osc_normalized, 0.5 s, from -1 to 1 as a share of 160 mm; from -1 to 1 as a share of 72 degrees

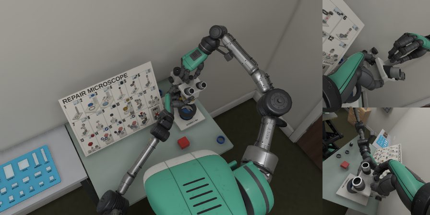R 548 -302 284, 0 1 -100, 0 100 1, 24, tips 15 27 124, 23 67 125, 7 66 125, -10 40 66, -22 39 60. L 536 -281 213, 3 -100 0, -100 -3 0, 52, tips 16 -13 124, 23 -80 125, 6 -81 126, -10 -43 56, -22 -42 51. Base. Camera -44 184 1229, 47 -27 -84, -48 -88 2

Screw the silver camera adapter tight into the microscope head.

[-0.004, -0.002, -0.002, -0.004, -0.003, -0.695, 0.87, 0.011, 0.089, -0.030, -0.007, -0.049, -0.016, -0.003, -0.051, -0.021, 0.000, 0.000, -0.020, 0.003, 0.007, -0.009, 0.000, 0.000, 0.000, 0.000, 0.000, 0.000, 0.22, 0.000, 0.000, 0.000, 0.000, 0.000, 0.000, 0.000, 0.000, 0.000, 0.000, 0.000, 0.000, 0.000, 0.000, 0.000, 0.000, 0.000, 0.000]
